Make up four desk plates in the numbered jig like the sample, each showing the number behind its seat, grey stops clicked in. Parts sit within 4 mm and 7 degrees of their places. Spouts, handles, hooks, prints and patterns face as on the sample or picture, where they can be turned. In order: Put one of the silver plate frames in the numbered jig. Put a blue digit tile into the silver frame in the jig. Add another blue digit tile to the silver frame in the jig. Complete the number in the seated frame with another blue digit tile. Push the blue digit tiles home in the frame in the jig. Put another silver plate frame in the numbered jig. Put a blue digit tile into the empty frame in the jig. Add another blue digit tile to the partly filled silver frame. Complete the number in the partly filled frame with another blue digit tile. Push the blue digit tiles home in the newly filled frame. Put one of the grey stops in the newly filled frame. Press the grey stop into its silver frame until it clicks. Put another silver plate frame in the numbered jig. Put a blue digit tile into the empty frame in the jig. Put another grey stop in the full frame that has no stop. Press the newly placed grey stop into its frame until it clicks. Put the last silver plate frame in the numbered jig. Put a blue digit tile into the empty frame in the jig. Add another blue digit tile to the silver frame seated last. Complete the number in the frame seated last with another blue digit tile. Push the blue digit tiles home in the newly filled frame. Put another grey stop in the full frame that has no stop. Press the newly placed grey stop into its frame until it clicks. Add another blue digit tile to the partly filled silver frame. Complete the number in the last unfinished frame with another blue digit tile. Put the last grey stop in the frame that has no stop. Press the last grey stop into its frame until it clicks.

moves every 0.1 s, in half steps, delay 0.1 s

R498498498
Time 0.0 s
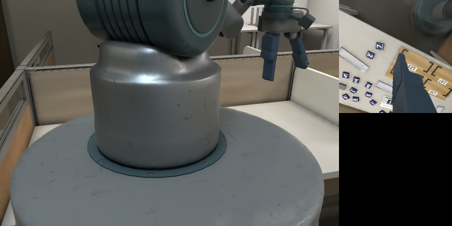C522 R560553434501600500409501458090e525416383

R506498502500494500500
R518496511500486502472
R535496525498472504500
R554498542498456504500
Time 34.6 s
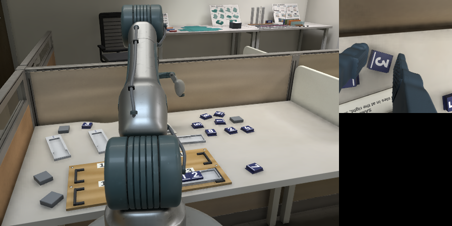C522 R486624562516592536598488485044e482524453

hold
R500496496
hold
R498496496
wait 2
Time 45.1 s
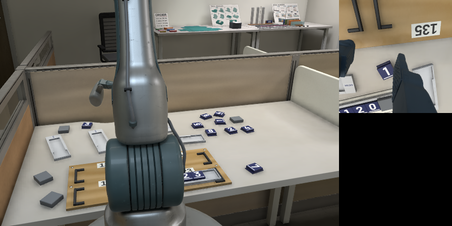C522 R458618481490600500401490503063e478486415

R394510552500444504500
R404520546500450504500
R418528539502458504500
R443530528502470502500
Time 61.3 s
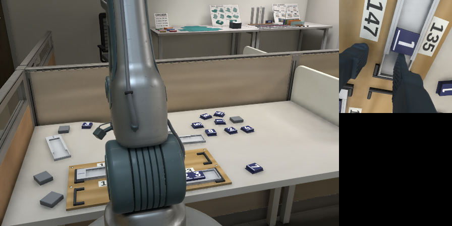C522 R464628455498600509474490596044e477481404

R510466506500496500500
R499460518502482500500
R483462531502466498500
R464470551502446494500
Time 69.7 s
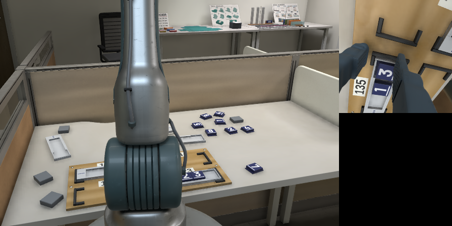C522 R477627460496599489526490404044e484485413

R490508508505498486500
R478502495
R467498487
R459498486
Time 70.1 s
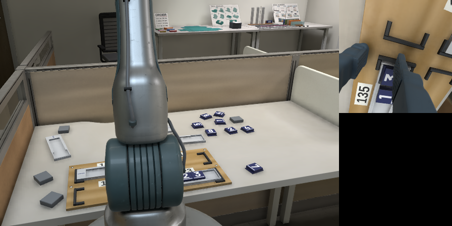C522 R473628460503600491526491404044e480486413

R455498486
R457498486
R472498491
hold
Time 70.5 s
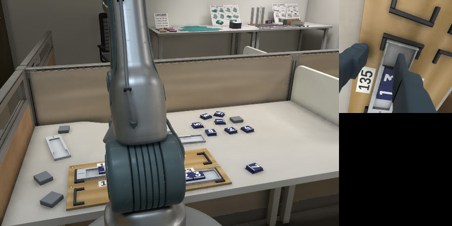C522 R464629458503600491526491404044e476485412

hold
hold
R508482502
R516466507500502500500
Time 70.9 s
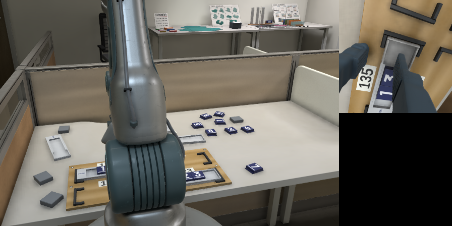C522 R465627458502600491526491404044e476485411

R523458519500510500500
R529460535498520500500
R542470558498534500500
R553480576498544498500
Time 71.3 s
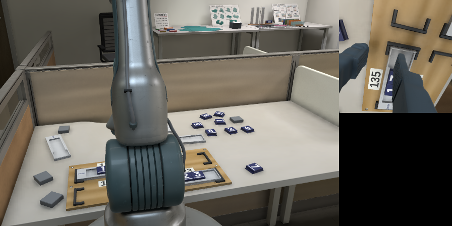C522 R472619466501599490511490401044e481484411

R564486591498550498500
R568492597498554500500
R570496599498556500500
R570498599498556500500
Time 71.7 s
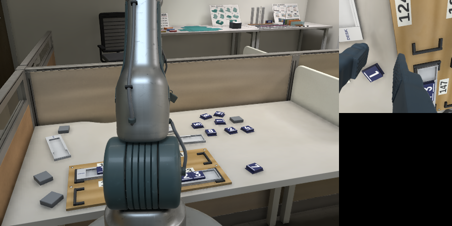C522 R486618487496599488471487405044e488491423

R570498599500556500500
R568498599500556500500
R568498599500556500500
R568500599500556500500
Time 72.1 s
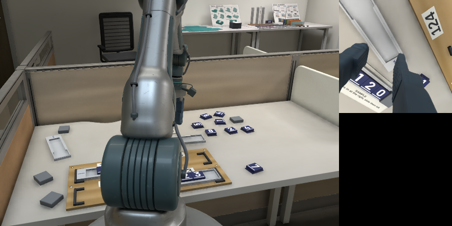C522 R502618509490599489435485426044e497503437

R570504599500554502500
R568510597500554502500
R561518587502550500500
R549524574502542500500
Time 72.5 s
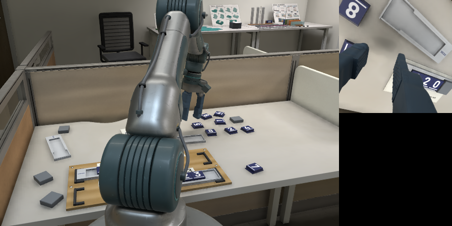C522 R516620530485598492411483458044e507521449

R534526553502530500500
R521524533502518500500
R509512514502508500500
hold
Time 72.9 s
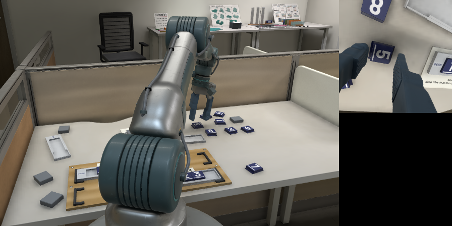C522 R522625538483598495405482473044e511532454

hold
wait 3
R498496498
hold
R498496498
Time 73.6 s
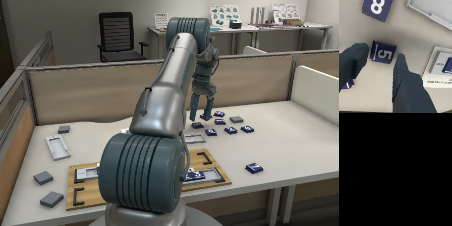C522 R522625538483598495406482472044e511532454

R498496498
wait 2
R500508496
R500520496
R500526496
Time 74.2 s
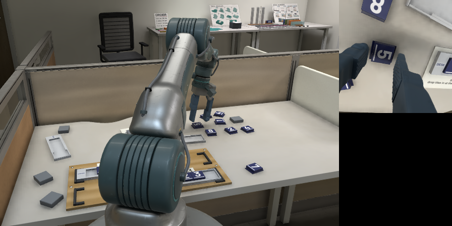C522 R522627538483598495406482472044e511533454

R498524496
R498516496
R498506498500500498485
R500498498
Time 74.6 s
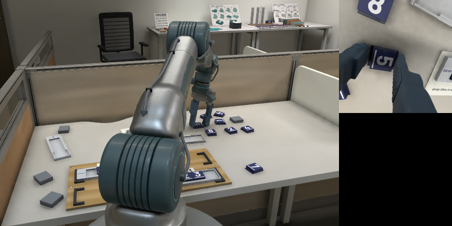C522 R522632538483598495405483472042e511534455

R502496498
R502498498
hold
R498496498502500500492
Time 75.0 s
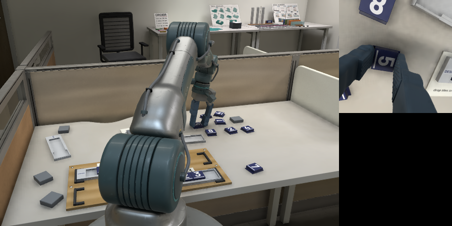C522 R522632538484599495405483472035e511534455

hold
hold
hold
R498478496
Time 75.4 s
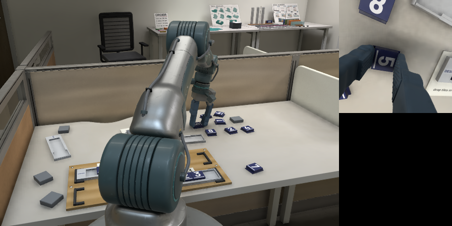C522 R522632538484599496405483472035e511534455

R496458492500504500500
R487444479500512500500
R473446463500520500500
R456456440500532498500
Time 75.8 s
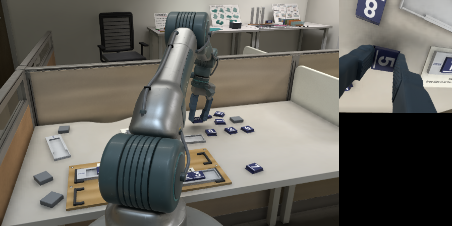C522 R519622534483599497403483481035e509523450

R443468422500544498500
R434480409498552498500
R430488403498556498500
R428494401498556498500
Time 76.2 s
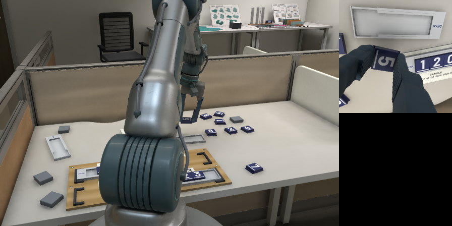C522 R506618516485599503403485518035e501503435

R428496399498556496500
R428498399496558498500
R428498401496558498500
R430498401496558498500
